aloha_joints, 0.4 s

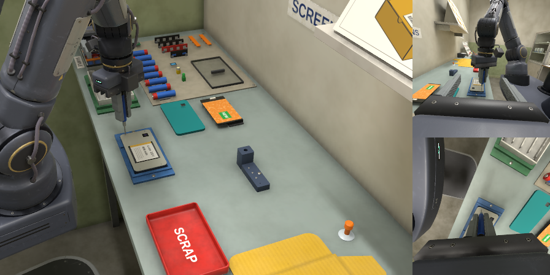R joints -12 26 25 123 -35 52 -47, 323 -62 78, 0 0 -100, 95 32 0, 12. L joints 20 38 1 109 53 89 -148, 371 100 163, -21 -98 0, -98 21 0, 94. Torso joints 499. Base. Camera -14 -908 640, 46 68 -58, 83 -55 1
[0.350, 0.657, 0.025, 1.911, 0.925, 1.548, -2.583, 0.85, -0.203, 0.453, 0.428, 2.140, -0.614, 0.900, -0.827, 0.11, 0.499, 0.000, 0.000, 0.000]

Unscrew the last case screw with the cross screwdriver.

[0.350, 0.656, 0.025, 1.910, 0.925, 1.549, -2.582, 0.85, -0.046, 0.503, 0.614, 2.141, -0.714, 0.946, -1.671, 0.00, 0.499, 0.000, 0.000, 0.000]
